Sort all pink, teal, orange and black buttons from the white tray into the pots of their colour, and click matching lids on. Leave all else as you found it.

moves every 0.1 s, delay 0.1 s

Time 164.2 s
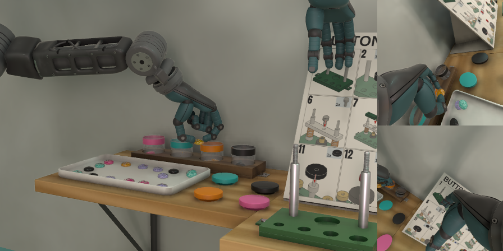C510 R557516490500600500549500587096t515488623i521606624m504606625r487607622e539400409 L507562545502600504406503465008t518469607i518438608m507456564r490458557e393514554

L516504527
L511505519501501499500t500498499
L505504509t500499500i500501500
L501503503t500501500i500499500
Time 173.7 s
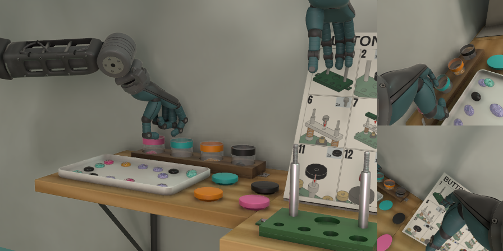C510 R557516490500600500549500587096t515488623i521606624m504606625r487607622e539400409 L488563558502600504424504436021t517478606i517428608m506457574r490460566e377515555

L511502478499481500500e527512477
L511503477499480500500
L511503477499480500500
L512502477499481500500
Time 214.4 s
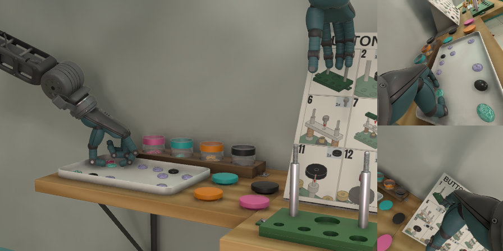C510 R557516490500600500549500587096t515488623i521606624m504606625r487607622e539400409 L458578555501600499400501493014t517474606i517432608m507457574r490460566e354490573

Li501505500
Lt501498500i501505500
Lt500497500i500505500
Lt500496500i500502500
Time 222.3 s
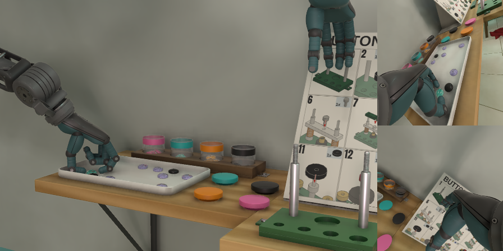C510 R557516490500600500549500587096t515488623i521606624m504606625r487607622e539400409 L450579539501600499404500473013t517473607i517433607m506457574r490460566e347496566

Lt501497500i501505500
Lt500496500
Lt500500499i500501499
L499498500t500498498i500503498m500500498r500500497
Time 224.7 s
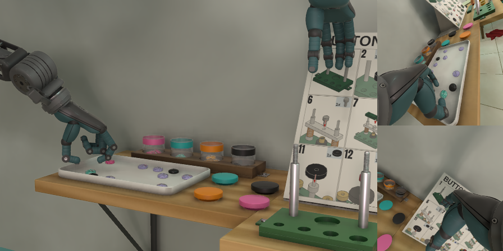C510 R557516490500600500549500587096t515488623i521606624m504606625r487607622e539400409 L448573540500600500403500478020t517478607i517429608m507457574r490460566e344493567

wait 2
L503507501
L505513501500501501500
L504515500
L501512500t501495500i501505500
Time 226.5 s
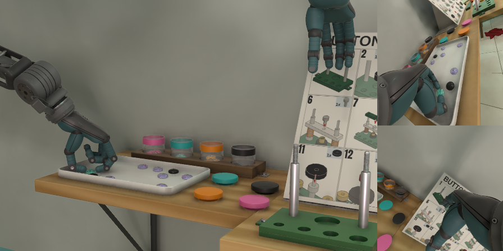C510 R557516490500600500549500587096t515488623i521606624m504606625r487607622e539400409 L449578540499600500402499478008t518470606i518438607m507457572r490460565e347495567

L500477500m500500497e497489506
L500480500m500500497r500500497e498490506
L501488500i501504498m500500497r500499497
hold
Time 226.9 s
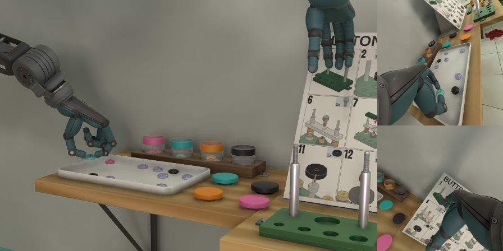C510 R557516490500600500549500587096t515488623i521606624m504606625r487607622e539400409 L449570540500600500402500478007t518470607i518438608m507457568r490460561e345491569

hold
Lt500497498m500499498r500499499
L501499500
L506494503
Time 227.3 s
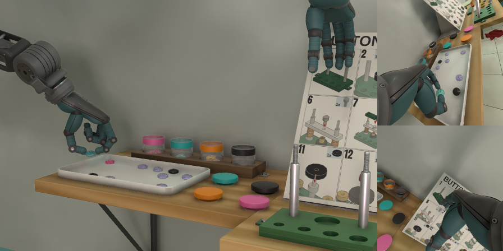C510 R557516490500600500549500587096t515488623i521606624m504606625r487607622e539400409 L449568540499600500402499478007t518470607i518438608m507456566r490458558e345491569

L514489507500500499500
L529487513501500499500
L541489519502500499500
L549492522502500499500e541503513
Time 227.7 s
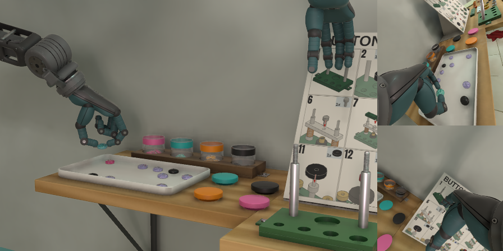C510 R557516490500600500549500587096t515488623i521606624m504606625r487607622e539400409 L455564543500600500402500478008t518470607i518438608m507456564r490458558e350491571

L551494524502500499500e544502511
L552496524502500499500e544501508
L551498524502500498500e543501505
L549501524502500498500e542500503
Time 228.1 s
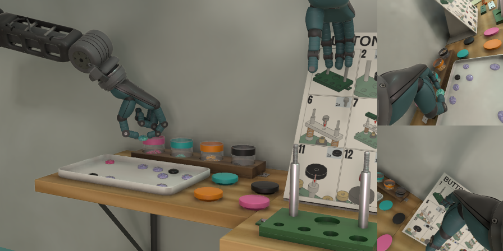C510 R557516490500600500549500587096t515488623i521606624m504606625r487607622e539400409 L478562554501600503402502478008t518470607i518438608m507456564r490458558e367492575

L545503524502500499500
L536504520
L524504514501500499500t500498499i500503499
L511504507t500499500i500501500
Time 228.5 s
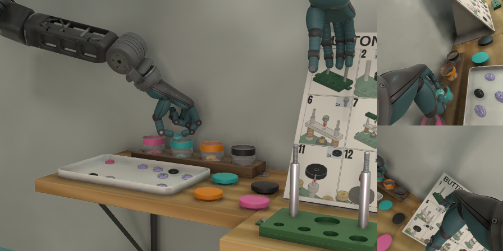C510 R557516490500600500549500587096t515488623i521606624m504606625r487607622e539400409 L495563563503600505402504479008t518470607i518438608m507456564r490458558e384492576

L503503503t500501500i500499500
Lt500504501i500497500
Lt500506500i500494499
Lt499508501i499491500m500501504r500501504
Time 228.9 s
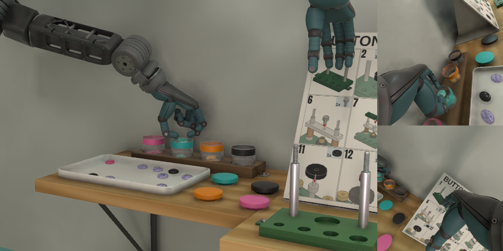C510 R557516490500600500549500587096t515488623i521606624m504606625r487607622e539400409 L497564564503600506402504479011t518472607i518436608m507456564r490458558e386492576

Lt499505500m500500506r500501505
Lt499502499m500501507r500501506
L499500499m499500506r500501504
L494498495500499501500r500501503
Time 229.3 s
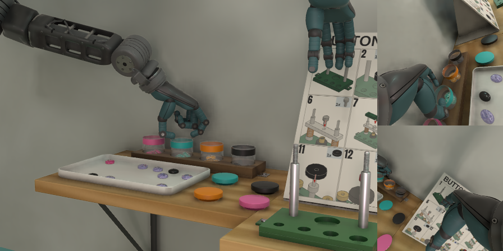C510 R557516490500600500549500587096t515488623i521606624m504606625r487607622e539400409 L497564564503600506402505479020t517478607i517429608m507457571r490459563e386492576

L486497490
L475497483499499502500m500500501r500500501
L466499477498499503500
L461500473497498504500e474500500
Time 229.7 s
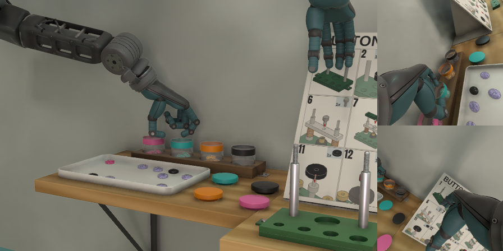C510 R557516490500600500549500587096t515488623i521606624m504606625r487607622e539400409 L490563559501600505403502477020t517478606i517428608m506457574r490460566e381493576

L458501471497498505500e473500499
L458501472497498505500e473500498
L457503471497498505500e473502496
L457505471498498505500e474502494
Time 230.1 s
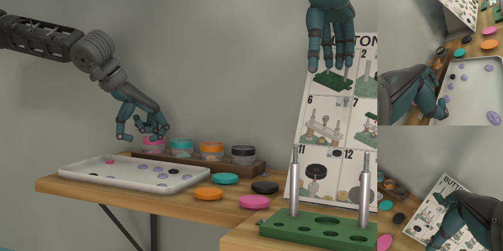C510 R557516490500600500549500587096t515488623i521606624m504606625r487607622e539400409 L472563547495600501403495474020t517478606i517428608m506457574r490460566e370493575

L458508472498498505500
L461512474497498505500
L466516477497499504500
L477518485498499503500
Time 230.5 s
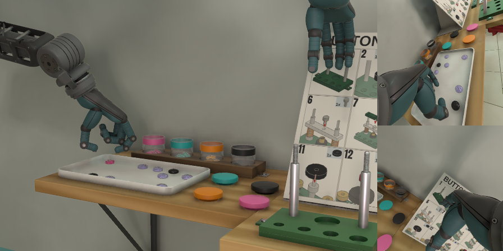C510 R557516490500600500549500587096t515488623i521606624m504606625r487607622e539400409 L455567536489599497405488472020t517478606i517428608m506457574r490460566e359495572

L489518492
L497512498
L500504500
hold
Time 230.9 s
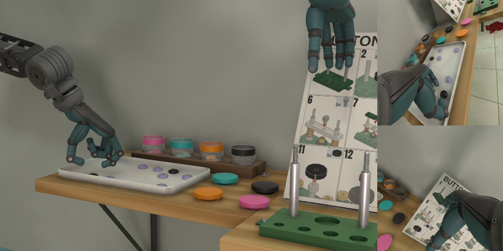C510 R557516490500600500549500587096t515488623i521606624m504606625r487607622e539400409 L451573532487599496405486472020t517478606i517428608m506457574r490460566e355497569

hold
hold
hold
L505508502500497500500
L509515503500495500500e512508498
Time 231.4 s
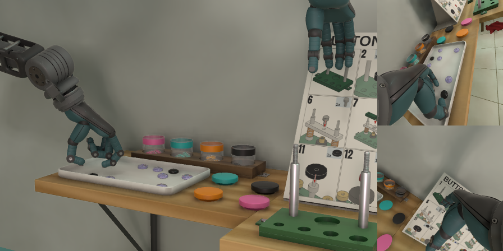C510 R557516490500600500549500587096t515488623i521606624m504606625r487607622e539400409 L451573533487599496405486472020t517478606i517428608m506457574r490460566e355497569

L512514504500496500500e514508499
L513506505501498499500
L512501505503499493500
L511499504505500487500
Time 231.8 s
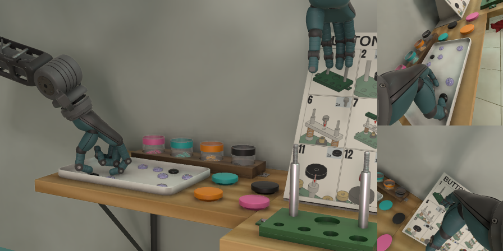C510 R557516490500600500549500587096t515488623i521606624m504606625r487607622e539400409 L454577534487599495407486467020t517478606i517428608m506457574r490460566e360500568

L509500503503500490500
L509500503
L504501501
L494501498
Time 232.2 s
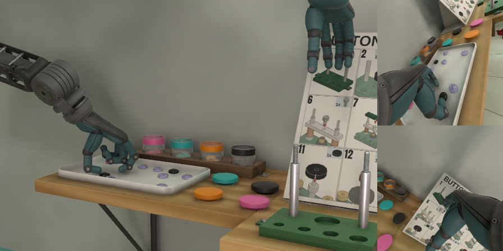C510 R557516490500600500549500587096t515488623i521606624m504606625r487607622e539400409 L460577536499600500406499466020t517478606i517428608m506457574r490460566e358501566

L491502497
hold
hold
hold
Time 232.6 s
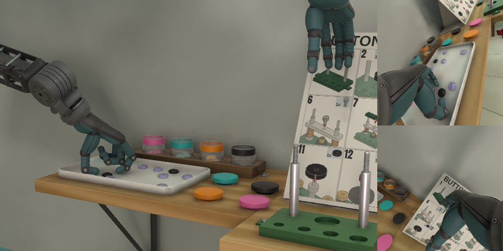C510 R557516490500600500549500587096t515488623i521606624m504606625r487607622e539400409 L458578535499600500406499466020t517478606i517428608m506457574r490460566e357501566

hold
hold
L500500499
L501501497
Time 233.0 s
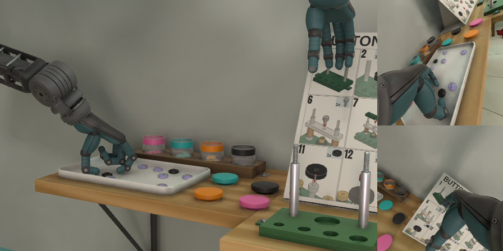C510 R557516490500600500549500587096t515488623i521606624m504606625r487607622e539400409 L458578535499600500406499466020t517478606i517428608m506457574r490460566e357501566

L501502497
L500503499t500495500i500505500
L500503500
L500503500i500505500
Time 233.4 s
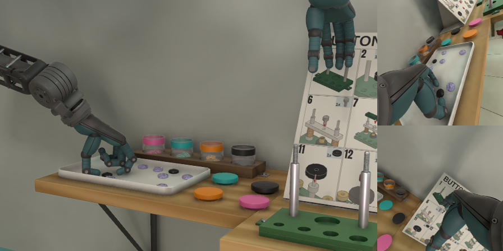C510 R557516490500600500549500587096t515488623i521606624m504606625r487607622e539400409 L459578535499600500406499466017t517475606i517431608m506457574r490460566e357502565

Lt501498500i501505500
L498502499500500500500i501505500
L498502499t500498500
Lt500497500i500504501
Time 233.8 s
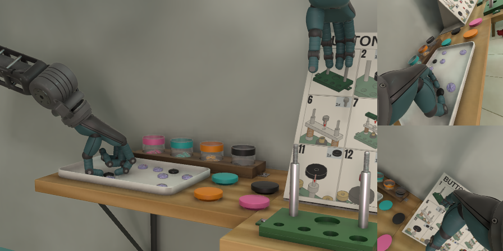C510 R557516490500600500549500587096t515488623i521606624m504606625r487607622e539400409 L459579535500600500406500466011t518472606i518436607m506457574r490460566e357502565

Lt500497500i500504501
L498501499t500501500i500502500
L498498499t500499499m500500499
L498494499t500497498i500503498m500500497r500500497
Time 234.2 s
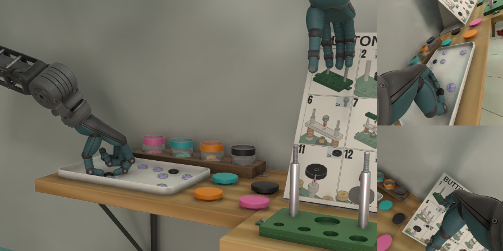C510 R557516490500600500549500587096t515488623i521606624m504606625r487607622e539400409 L459578535500600500406500466009t517471607i518437608m506457574r490460566e357502565

L500485500
L501479501t501496499i501504499m500500497r500500497e499491507
L501478500m500500497r500500497
L500481500t500497499m500500497
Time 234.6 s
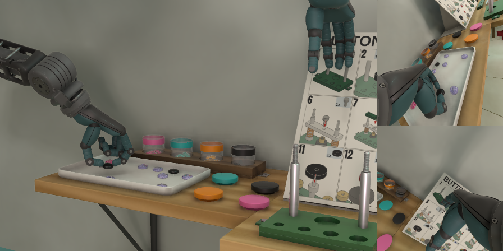C510 R557516490500600500549500587096t515488623i521606624m504606625r487607622e539400409 L459572535500600500406500466007t518469606i518438608m506457570r490460563e356500567

L500488500m500500497r500500497
Lm500500497r500499497
hold
Lm500499498
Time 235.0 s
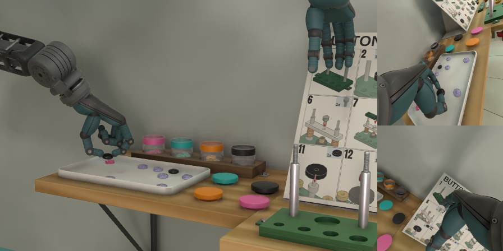C510 R557516490500600500549500587096t515488623i521606624m504606625r487607622e539400409 L459568535500600500406499466007t518469606i518438608m506457567r490459559e356498568

L501499500r500499499
L506495500
L515490501
L530489502501501499500
L542490503e539505505
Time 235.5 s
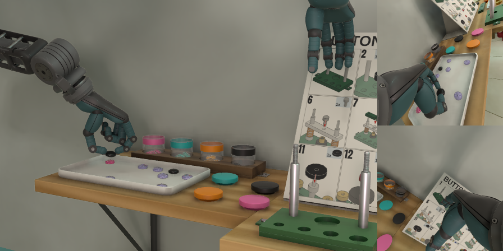C510 R557516490500600500549500587096t515488623i521606624m504606625r487607622e539400409 L461566535500600500406500466007t518469606i518438608m506456565r490458558e359499569

L550492504501500499500e547505503
L553494505502500499500e549505500
L554496505e548504496
L554497505e548502494
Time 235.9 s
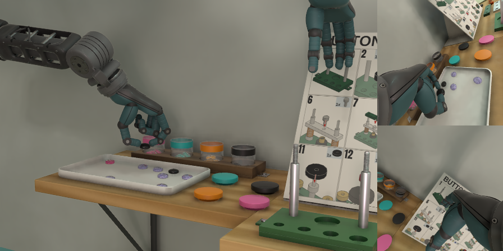C510 R557516490500600500549500587096t515488623i521606624m504606625r487607622e539400409 L480563537501600502406501467007t518469606i518438608m506456565r490458557e376501570

L554498506501501499500e546500492
L553499506502501499500e545499490
L553500507502500498500e545497488
L553501508502500498500
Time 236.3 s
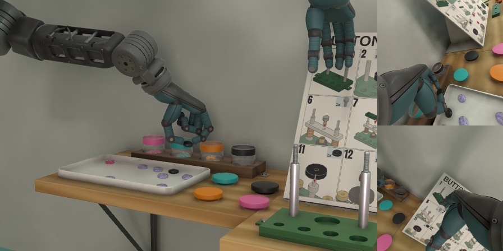C510 R557516490500600500549500587096t515488623i521606624m504606625r487607622e539400409 L503562539501600504405502468007t518469606i518438608m506456565r490458557e396501567

L551502510
L547503510
L536503511501500499500
L523503510
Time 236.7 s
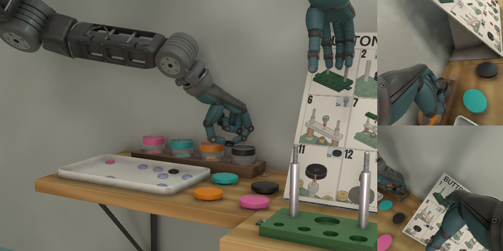C510 R557516490500600500549500587096t515488623i521606624m504606625r487607622e539400409 L524563543502600505405504468007t518469606i518438608m506456565r490458557e414499560

L510504507t500499500i500501500
Lt500501500i500499500
Lt500504501i500497500
Lt500506501i500494500
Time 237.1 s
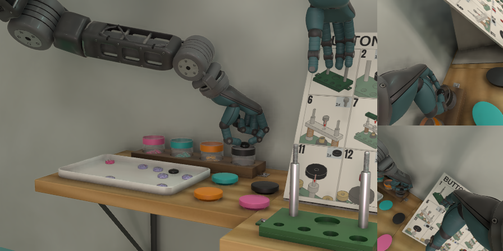C510 R557516490500600500549500587096t515488623i521606624m504606625r487607622e539400409 L530564546503600506405505468008t518469607i518438608m506456565r490458557e419498557

Lt499508501i499491500m500501504r500501504
Lm500500506r500501505
Lt499503499i499496499m500500506r500501506
Lm500500505r500501505
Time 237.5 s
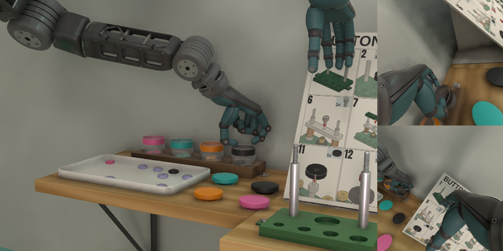C510 R557516490500600500549500587096t515488623i521606624m504606625r487607622e539400409 L530564546503600506405505468020t517477608i518429608m506456569r490459561e419498557

hold
L498500500500501500500m500500502
L490498501500504501500
L480497504500507501500
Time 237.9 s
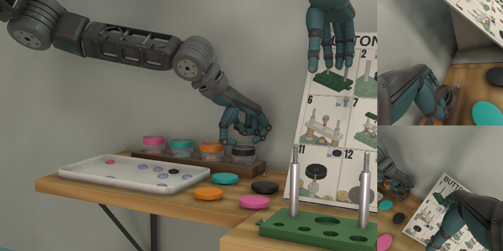C510 R557516490500600500549500587096t515488623i521606624m504606625r487607622e539400409 L530564546503600506405505468021t517478607i517428607m506456573r490460566e418498557

L470497507500511502500e473493525
L463499508500515503500e468489528
L461499509500518503500e467486528
L461499508500519503500e468484525
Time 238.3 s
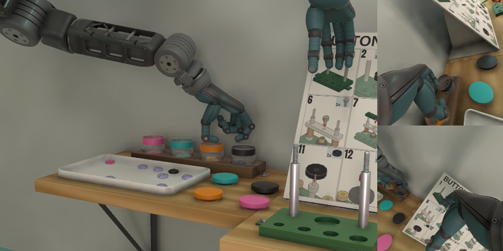C510 R557516490500600500549500587096t515488623i521606624m504606625r487607622e539400409 L521563547502600506402503480021t517478607i517428607m506456574r490460566e408496566

L463499509500519503500
L465500509500519503500
L466501508499519504500
L466501507499519504500
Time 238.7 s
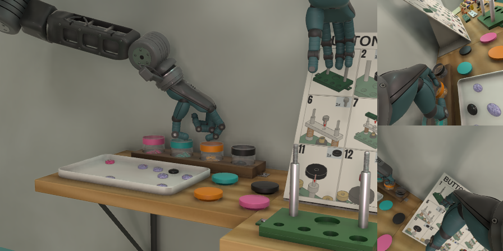C510 R557516490500600500549500587096t515488623i521606624m504606625r487607622e539400409 L503563551499600507401499510021t517478607i517428607m506456574r490460566e396489575

L467501508500519503500
L467502508500518503500
L466502508500518504500
L466502508500519504500e483485508
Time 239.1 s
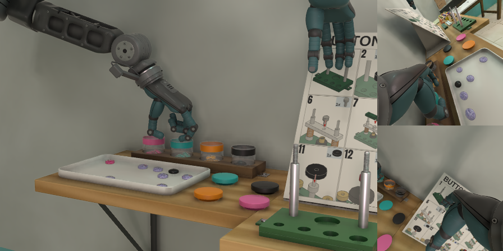C510 R557516490500600500549500587096t515488623i521606624m504606625r487607622e539400409 L489563554497600507407494536021t517478607i517428607m506456574r490460566e387482581

L466503508500519504500e483486507
L465504508500519503500
L463505508500519503500
L462506508500519504500
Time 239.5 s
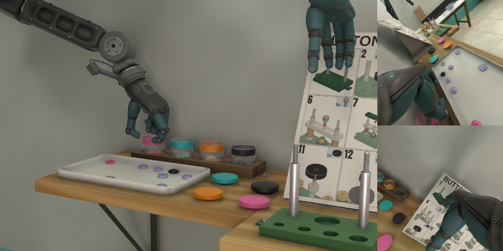C510 R557516490500600500549500587096t515488623i521606624m504606625r487607622e539400409 L475565558494599509420490559021t517478607i517428607m506456574r490460566e379477584

L462510509500519504500
L466513508500517503500
L476517505500512502500
L489516503500507501500
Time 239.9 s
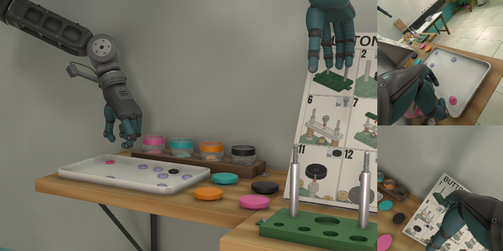C510 R557516490500600500549500587096t515488623i521606624m504606625r487607622e539400409 L461568561492599511436487576021t517478607i517428607m506456574r490460566e371477583

L497511501500503501500
hold
hold
hold
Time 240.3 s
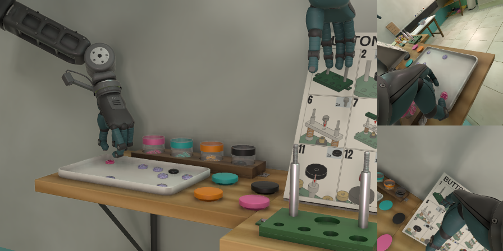C510 R557516490500600500549500587096t515488623i521606624m504606625r487607622e539400409 L456573562492599511444486581021t517478607i517428607m506456574r490460566e371479582

hold
L502508499
L504515497e509506498
L505514493
L506506491499500499500
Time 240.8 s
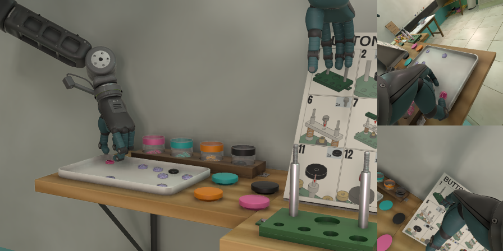C510 R557516490500600500549500587096t515488623i521606624m504606625r487607622e539400409 L457576562492599511444486581021t517478607i517428607m506456574r490460566e373480582

L506501491494500496500
L506499491489500492500
L506499491491500493500
L505500492
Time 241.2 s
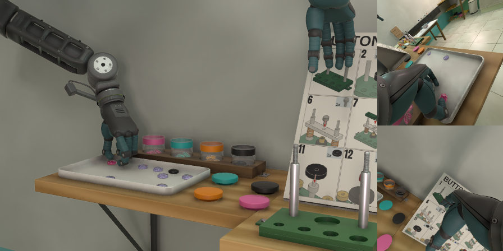C510 R557516490500600500549500587096t515488623i521606624m504606625r487607622e539400409 L460577558497600504443495582021t517478606i517428607m506456574r490460566e373484580

L502501498
L496502505
L495502507
hold
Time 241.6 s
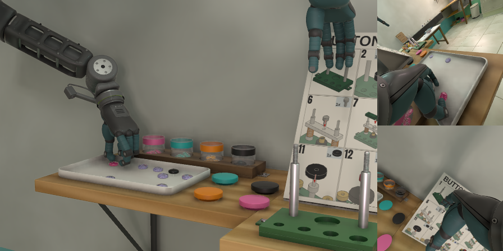C510 R557516490500600500549500587096t515488623i521606624m504606625r487607622e539400409 L460577557500600500443500582021t517478606i517428607m506456574r490460566e372485580

hold
hold
hold
L499500499
L498501499
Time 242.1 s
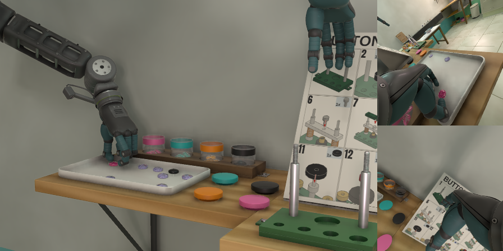C510 R557516490500600500549500587096t515488623i521606624m504606625r487607622e539400409 L460578557500600500443500582021t517478606i517428607m506456574r490460566e371485580

L498502499
L499503500t500495500i500505500
L500503500
L501503500i500505500
